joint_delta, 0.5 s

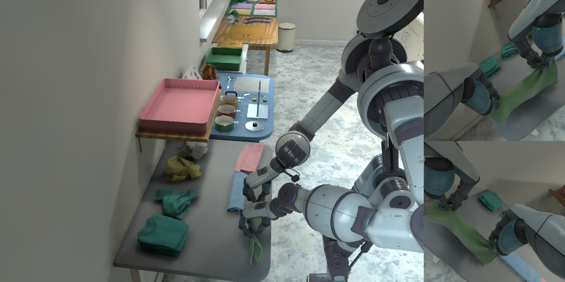R joints 43 7 -70 117 -6 -101 59, 458 210 890, 6 0 -100, 98 18 5, 0, tips 22 42 154, 30 61 154, 6 61 155. L joints -7 86 -15 133 21 -41 63, 456 369 889, 6 1 -100, -98 17 -5, 0, tips 21 -43 154, 30 -63 155, 6 -62 154. Torso joints 535. Base. Camera 456 1285 1892, 13 -82 -56, -99 -15 -1

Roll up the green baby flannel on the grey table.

R496497522463535518487500t501516495i500493497m500496498 L586423455461596451368500t502486496i499509497m500502499 B500500500
